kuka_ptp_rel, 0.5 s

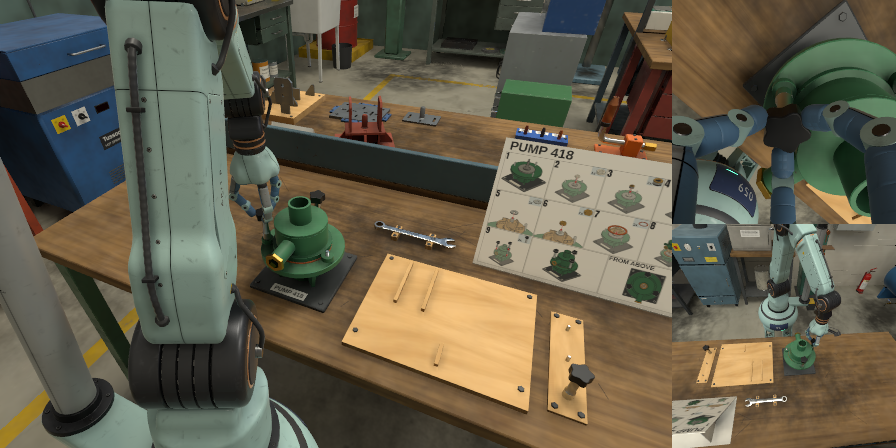R joints -28 6 119 -6 47 100, 342 180 167, 3 0 -100, 38 -93 1, 28, tips 0 -22 145, 19 11 146, -20 10 146. Torso joints 273. Base. Camera -199 -261 653, 71 35 -61, 43 -90 -2

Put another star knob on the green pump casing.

PTP_REL {A1 -0.65, A2 0.99, A3 -1.54, A4 -0.85, A5 2.16, A6 60.48}
GRIP(13.6)
